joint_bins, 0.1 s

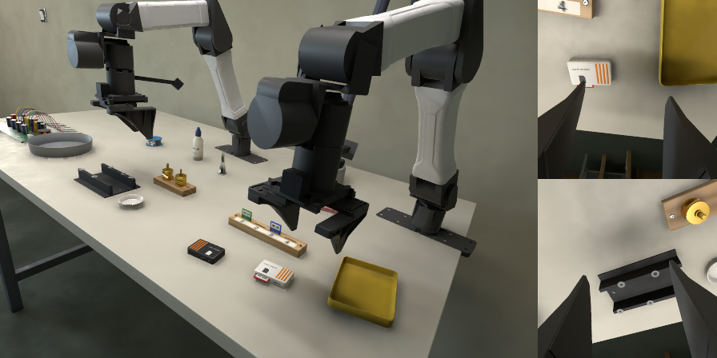R joints 1 25 75 80 90 3, 399 -294 117, 1 0 -100, 5 100 0, 75. L joints 8 25 81 71 90 11, 409 241 89, 5 -1 -100, -6 100 -2, 75. Camera 774 456 335, -70 -61 -37, -68 73 10

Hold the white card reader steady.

128 128 128 128 128 128 255 135 130 130 120 131 142 255
